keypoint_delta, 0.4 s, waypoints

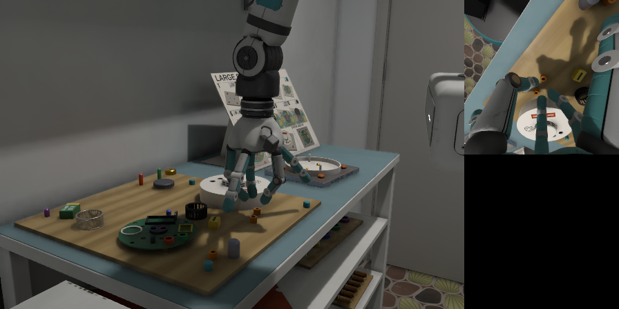R 45 262 767, 0 100 0, -73 0 69, 24, tips 0 -22 147, 113 -37 129, 11 15 147, -11 16 147, -113 -37 129. Base. Camera 326, 0 23 97, 100 0 0

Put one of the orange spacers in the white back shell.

R497512494496500502503500496t500502500i500500501m500500500r499500500l500500501 B500500500
